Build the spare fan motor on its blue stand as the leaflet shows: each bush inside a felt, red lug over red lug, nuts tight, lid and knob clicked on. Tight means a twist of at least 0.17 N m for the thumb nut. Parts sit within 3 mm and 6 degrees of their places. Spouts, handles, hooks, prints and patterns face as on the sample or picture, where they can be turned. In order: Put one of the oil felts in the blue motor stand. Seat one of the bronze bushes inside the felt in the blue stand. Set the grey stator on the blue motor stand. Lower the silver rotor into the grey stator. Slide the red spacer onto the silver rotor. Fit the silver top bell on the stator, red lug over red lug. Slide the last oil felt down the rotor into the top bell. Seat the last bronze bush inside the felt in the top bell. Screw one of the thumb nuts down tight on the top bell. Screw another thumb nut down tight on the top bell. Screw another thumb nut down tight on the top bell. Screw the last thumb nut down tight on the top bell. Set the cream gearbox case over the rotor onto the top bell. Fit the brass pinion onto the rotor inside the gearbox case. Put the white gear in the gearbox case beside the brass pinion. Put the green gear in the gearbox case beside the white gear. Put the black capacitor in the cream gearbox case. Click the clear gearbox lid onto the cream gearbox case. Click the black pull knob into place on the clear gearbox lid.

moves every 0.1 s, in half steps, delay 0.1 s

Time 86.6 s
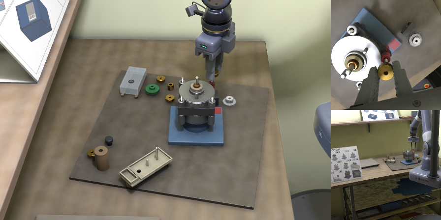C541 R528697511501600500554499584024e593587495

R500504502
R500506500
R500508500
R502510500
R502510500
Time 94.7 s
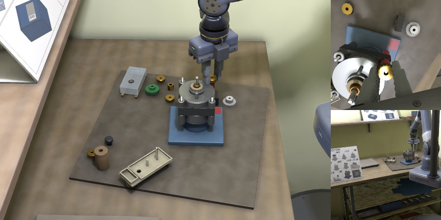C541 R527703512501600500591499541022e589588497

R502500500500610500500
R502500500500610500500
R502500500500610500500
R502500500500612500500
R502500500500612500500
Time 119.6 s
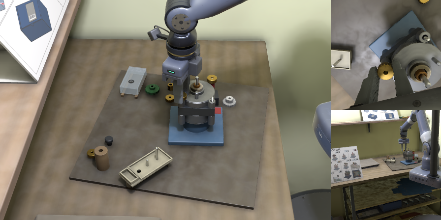C541 R508702494501600501543499590024e577594491

R502500500500546500500
R502500500500592500500
R502500500500610500500
R502500500500612500500
R502500500500610500500
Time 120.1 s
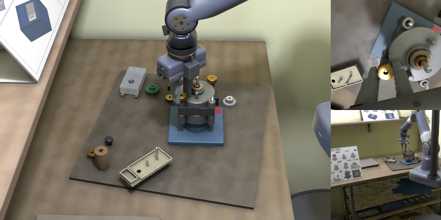C541 R508702494501600501583499555024e577594491

R502500500500612500500
R502500500500612500500
R502500500500610500500
R502500500500610500500
R502500500500610500500
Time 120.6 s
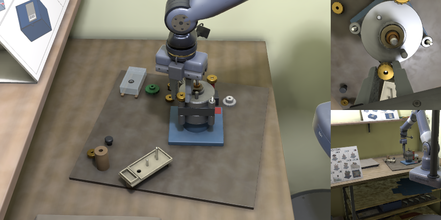C541 R508702494501600501590500456024e577594491

R502500500500610500500
R502500500500612500500
R502502500500610500500
R502502500500610500500
R502502500500610500500
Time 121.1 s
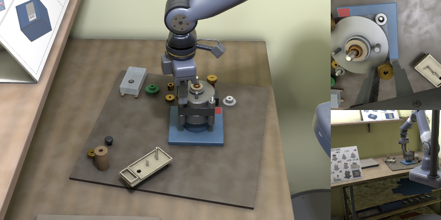C541 R508703494501600500507500400024e576595491

R502502500500610500500
R502502500500610500500
R502502500500610500500
R502502500500610500500
R502502500500612500500
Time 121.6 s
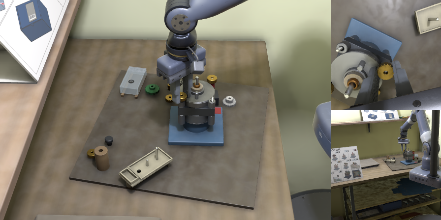C541 R508703494501600500412501453024e577594491

R502502500500610500500
R502502500500612500500
R502502500500612500500
R502502500500612500500
R502502500500610500500
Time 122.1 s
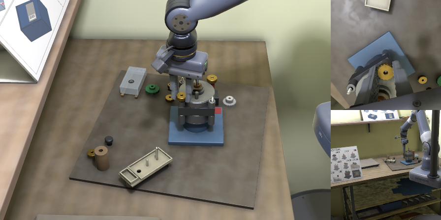C541 R508703494501600500410500543024e577594491

R502502500500604500500
R502502500500580500500
R502502500500548500510
R502502500500522500508
R500500500
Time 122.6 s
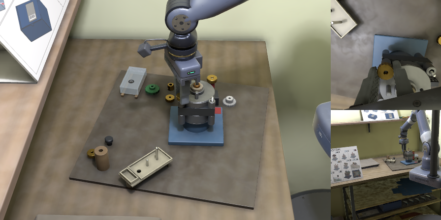C541 R508703494501600500468500595029e577594491

hold
R500498500500492500500
R500498500500454500500
R502498500500412500500
R502496502500392500500
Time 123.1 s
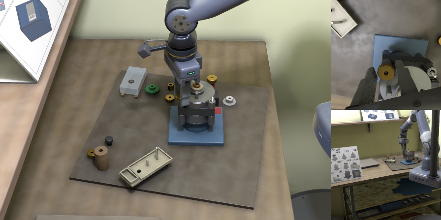C541 R508703494501600501458500591032e576595491

R500496502500390500500
R500498500500392500500
R502500500500390500500
R502498500500392500500
R502498502500392500500
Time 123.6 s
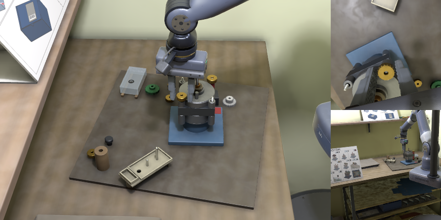C541 R508703494501600501401501510032e577594491

R500500500500390500500
R500500500500390500500
R502498500500390500500
R502498502500390500500
R502500502500390500500
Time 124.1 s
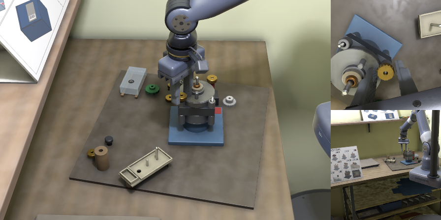C541 R508702494500600501439501420032e577594491

R500500500500390500500
R500500500500388498500
R502498500500390498500
R502498500500390500500
R502498500500390502500
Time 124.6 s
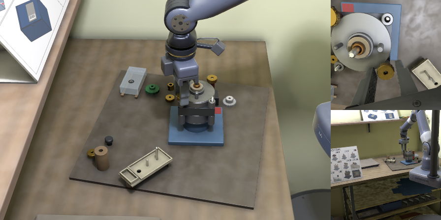C541 R508703494501600501538500407032e576595491

R500500500500390500500
R500500502500390500500
R502500502500392500500
R502498500500390500500
R502498500500388500500
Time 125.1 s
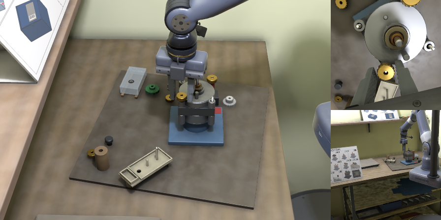C541 R508703494501600501599499485032e577594491

R500498500500396500500
R500500500500424500500
R502500500500454500500
R502498502500478500500
hold
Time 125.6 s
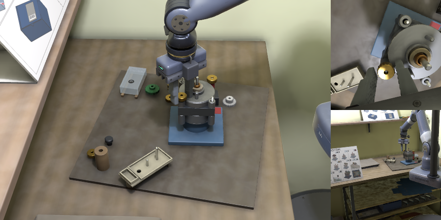C541 R508703494501600501580499560032e577594491

hold
R502500500500502500468
hold
hold
hold
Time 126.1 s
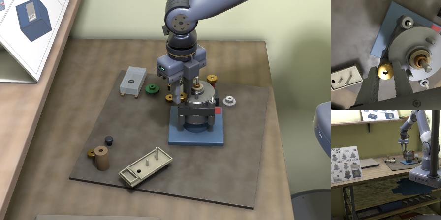C541 R508702494501600501578499563023e577594491

hold
hold
R500500500500546500500
R500500500500592500500
R502500500500608500500
R502500502500610500500
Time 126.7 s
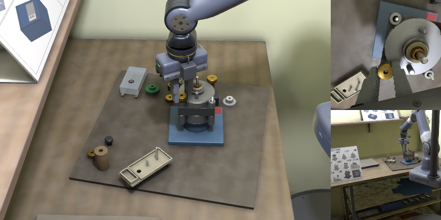C541 R508702494501600501594499533022e576595491

R502500502500610500500
R502500502500610500500
R502500502500610500500
R502500502500612500500
R502500500500610500500
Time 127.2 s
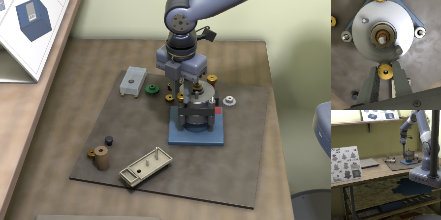C541 R508703494501600500569500428022e577595491

R502500500500610500500
R502500500500612500500
R502500500500612500500
R502500500500610500500
R502500500500612500500
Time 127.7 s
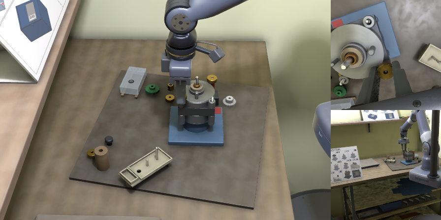C541 R508703494501600500472500404022e577594491

R502500500500610500500
R502500500500610500500
R502500500500608500500
R502500500500610500500
R502500500500612500500
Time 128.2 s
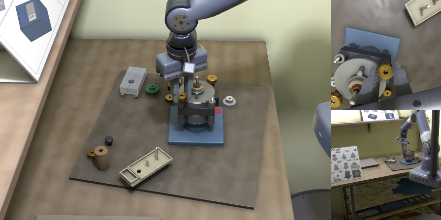C541 R508703494500600500406500465022e577594491

R502500498500612500500
R502500498500612500500
R502500498500610500500
R502500500500610500500
R502500500500604500500
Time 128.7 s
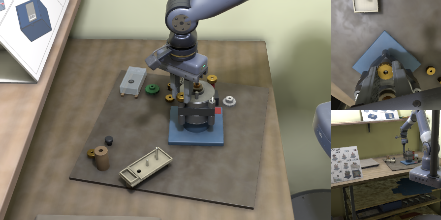C541 R508703494500600501423500563022e577594491

R500500500500580500500
R500500500500548500510
R500500500500522500500
hold
hold
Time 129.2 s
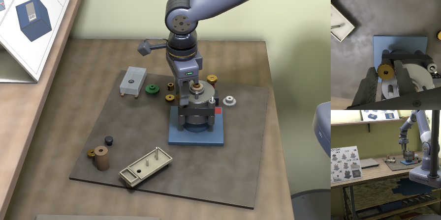C541 R508703494501600501474499597032e576595491

R502498500500492500500
R502498500500454500500
R502498500500412500500
R500498500500392500500
R500498502500390500500
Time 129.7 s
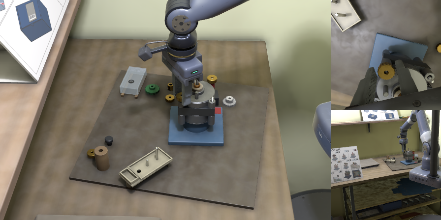C541 R508703494501600501443500582032e577594491

R502498502500390500500
R502498500500390500500
R502498500500388500500
R500500500500390500500
R500500502500388498500
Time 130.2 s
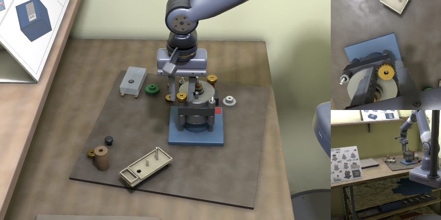C541 R508702494500600501400500493032e577594490

R502500502500390498500
R502498500500390500500
R502498500500390500500
R500500500500390500500
R500500500500390500500
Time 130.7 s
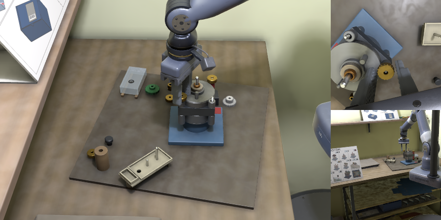C541 R508702494501600501456501410032e577594491

R502498500500390500500
R502498502500390500500
R502500502500390500500
R500500500500392500500
R500498500500390500500
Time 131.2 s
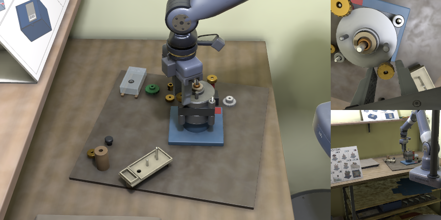C541 R508702494500600501556500417032e577594491

R502498500500390500500
R502498500500390500500
R502500500500394500500
R500500500500422500500
R500500502500454500500
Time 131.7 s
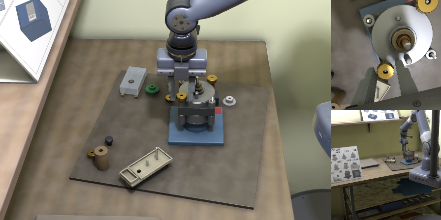C541 R508702494501600500600499504032e577594491

R502498502500478500500
hold
hold
R500500500500500500468
hold
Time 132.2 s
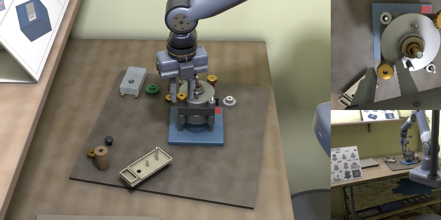C541 R508702494501600500596499526032e577594491

hold
hold
hold
hold
R502498500500548500500
R502498500500594500500
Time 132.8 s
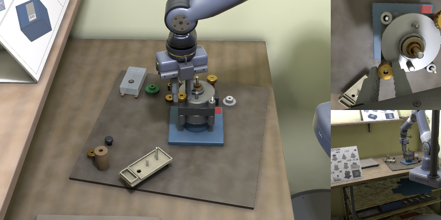C541 R508702494501600500598499522022e577594491

R502498500500608500500
R502498500500610500500
R502500500500612500500
R502500500500610500500
R502500500500610500500
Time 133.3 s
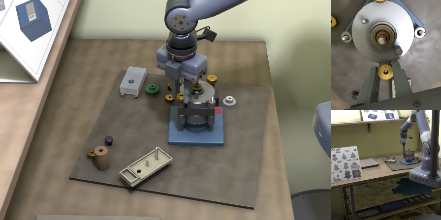C541 R508703494501600500576500435022e577594491

R502500500500608500500
R502500500500610500500
R502500500500612500500
R502500500500612500500
R502500500500612500500
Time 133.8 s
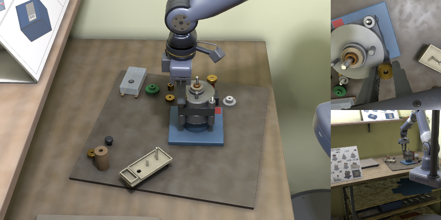C541 R508703494500600500483500401022e577594491

R502500500500610500500
R502500500500610500500
R502500500500610500500
R502500500500612500500
R502500500500612500500
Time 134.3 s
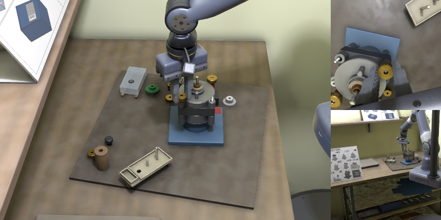C541 R508703494500600501406501465022e577594491

R502500500500612500500
R502500500500610500500
R502500500500610500500
R502500500500612500500
R502500500500606500500
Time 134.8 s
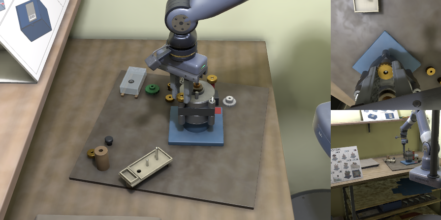C541 R508703494501600501423500563022e577594491

R502500500500578500500
R502500500500548500510
R502500500500522500500
R502500500500506500500
hold
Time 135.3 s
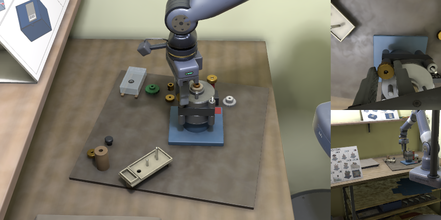C541 R508703494501600501474500596032e577594491

R500498500500492500500
R500498500500454500500
R500496500500412500500
R500496502500392500500
R502498502500390500500
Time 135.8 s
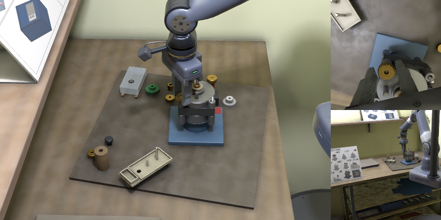C541 R508703494501600501443500582032e576595491

R502498502498390500500
R502498500498390500500
R500500500500390500500
R500500500500388500500
R502498500500390500500
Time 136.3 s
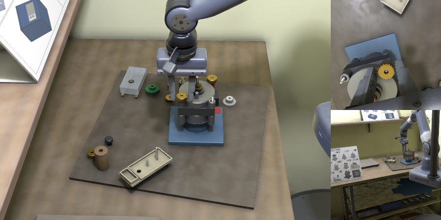C541 R508702494501600501400501492032e577594491

R502498500500390500500
R502500500500390500500
R500500502500390500500
R500498502500390500500
R502498500500390500500
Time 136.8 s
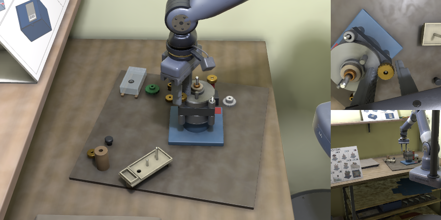C541 R508702494501600501466501406032e577594491

R502500500500390500500
R502500500500390500500
R500500502500390500500
R500498500500390500500
R502498500500388500500
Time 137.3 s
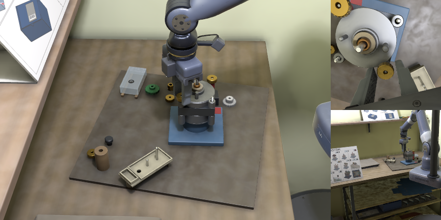C541 R508702494501600501555500417032e577594491

R502498500500388500500
R502500502500390500500
R500500502500394500500
R500500500500422500500
R502498500500454500500
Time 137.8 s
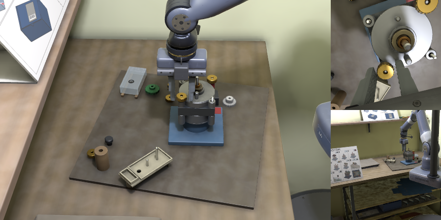C541 R508702494501600500600499504032e577594491

R502498500500478500500
hold
hold
R500500500500502500468
hold
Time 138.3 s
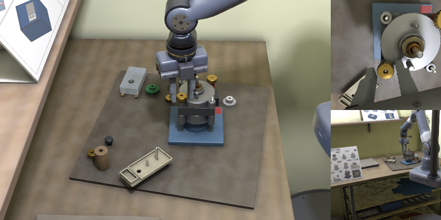C541 R508702494501600501596499526032e577594491

hold
hold
hold
hold
R502498502500542500500
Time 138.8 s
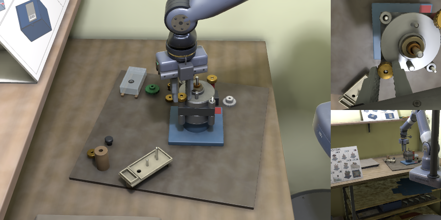C541 R508702494501600501597499526022e576595491

R502498502500586500500
R502498502500602500500
R502498502500604500500
R502498500500602500500
R502498500500604500500
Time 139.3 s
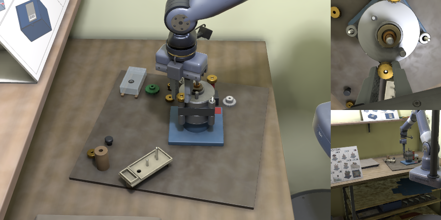C541 R508703494501600500586499449022e577594491

R502498500500604500500
R502498500500602500500
R502498500500602500500
R502498500500602500500
R502498500500602500500
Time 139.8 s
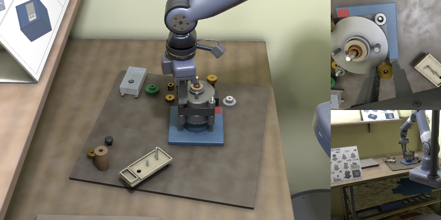C541 R508703494501600500507500400022e577594491

R502498500500604500500
R502498500500602500500
R502498500500604500500
R502498500500604500500
R502498500500602500500
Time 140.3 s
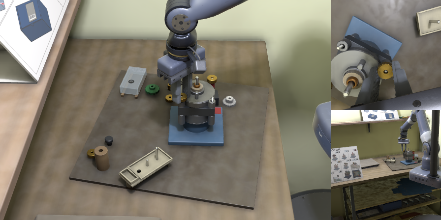C541 R508703494500600500421501439022e577594491

R502498500500604500500
R502498500500602500500
R502498500500586500500
R502498498500566500500
R502498498500550500500
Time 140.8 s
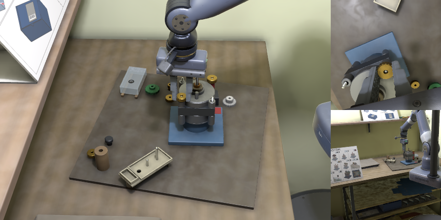C541 R508703494500600501402500521022e577594491

R502498498500536500500
R502498500500520500500
R502498500500510500500
R502498500500508500500
hold
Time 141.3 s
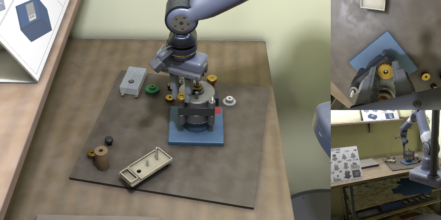C541 R508703494501600501409500542022e577594491

R502498500500506500500
R502498500500506500500
hold
hold
R502498500500504500511
hold
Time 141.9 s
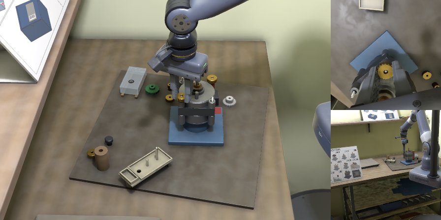C541 R508703494501600501411500545022e577594491

hold
R500498500
R500490500
R502476500
R498470500500496500500
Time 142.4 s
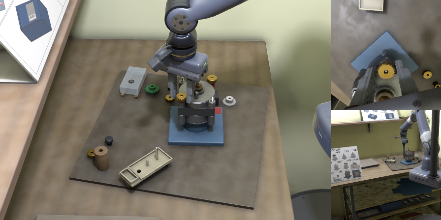C541 R508702494501600501411500546033e577594491

R490476497500488500500
R473486492500474500508
R455496486498456500500
R438506481500440500500
R426508478500428500500
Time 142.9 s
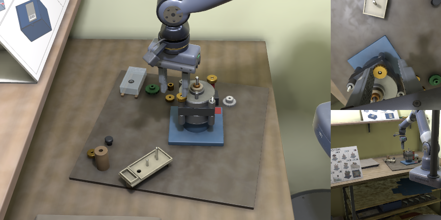C541 R502697492501600500404501528041e575595490

R422508476500424500500
R420508476500424500500
R420506476500422500500
R422506476498422500500
R420508476498422502500
